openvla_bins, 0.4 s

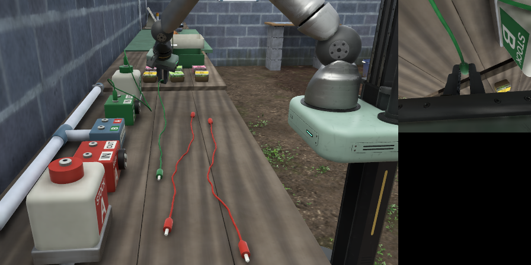R -142 -208 1350, -8 62 78, -95 -29 14, 13. Base. Camera 397, 0 -93 -37

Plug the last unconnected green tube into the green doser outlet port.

111 109 94 90 149 172 0 128 128 128
